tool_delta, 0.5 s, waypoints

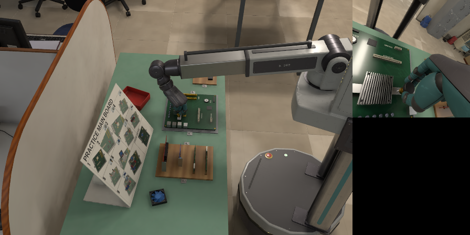R 9 1147 1192, -4 100 3, 84 5 -54, 17, tips 15 30 122, 24 61 123, 6 62 122, -8 28 64, -17 31 57. Base. Camera 1228, 0 71 71, 100 0 0

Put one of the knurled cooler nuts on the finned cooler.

R502501505501501498485t502515495i498491497m500492497r500500499l501500500 B500500500
